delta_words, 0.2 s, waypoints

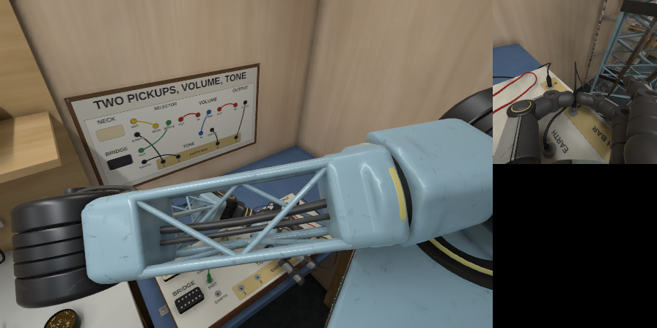R 185 649 494, 91 38 -17, -16 -5 -99, 1, tips 0 -13 158, 30 94 176, 0 12 161, -30 106 172. Base. Camera 724, 1 59 81, 100 -2 0

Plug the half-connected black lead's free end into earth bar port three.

R left 10 tipaway 1 cw 1 tipleft 5 close 1t500519487i500501499m500471479r500503498 B500500500
